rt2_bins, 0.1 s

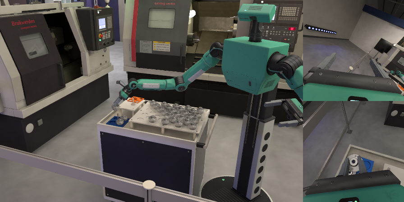R 669 -708 174, 61 -29 -74, -43 -90 0, 26. L 487 452 501, 90 -43 -7, -39 -87 31, 110. Base. Camera 1451 994 973, -50 -77 -39, -84 55 0

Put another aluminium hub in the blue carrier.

0 135 125 116 128 128 128 255 128 128 128 128 128 128 0 128 128 128
